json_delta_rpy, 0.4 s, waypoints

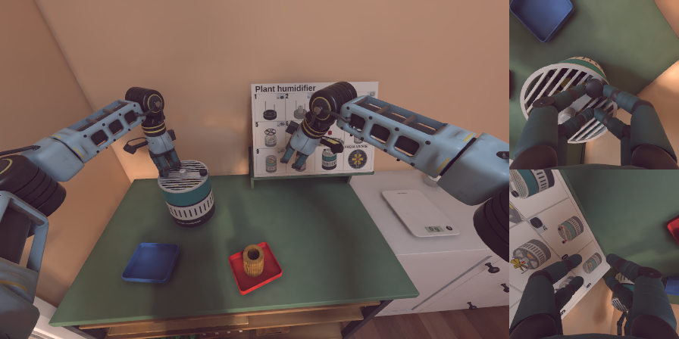R 632 55 1086, 37 31 -88, -93 14 -34, 32, tips 19 -24 131, 19 24 131, -19 24 131, -19 -24 131. L 550 437 1016, 0 0 -100, 48 87 0, 19, tips 18 18 131, 19 -17 131, -19 -6 128, -19 6 127. Base. Head 16 39. Camera 138 26 1424, 75 22 -63, 28 -96 0

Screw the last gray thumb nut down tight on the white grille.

{"right": {"position": {"x": -0.2, "y": -0.1, "z": 0.0}, "index": {"index_x": 0.0, "index_y": 0.1, "index_z": -0.1}, "middle": {"middle_x": 0.0, "middle_y": -0.8, "middle_z": -0.5}, "ring": {"ring_x": 0.0, "ring_y": 0.4, "ring_z": -0.2}}, "left": {"position": {"x": -16.7, "y": -9.1, "z": -0.1}, "rotation": {"roll": 0.0, "pitch": 0.0, "yaw": -59.2}, "grip": 0.04, "thumb": {"thumb_x": 0.0, "thumb_y": -9.0, "thumb_z": -3.5}, "index": {"index_x": 0.0, "index_y": 16.0, "index_z": -6.0}, "middle": {"middle_x": 0.0, "middle_y": 4.8, "middle_z": -1.9}, "ring": {"ring_x": 0.0, "ring_y": -4.2, "ring_z": -1.8}}, "base": {"forward": -0.1, "left": 0.0, "turn_left": 0.0}}
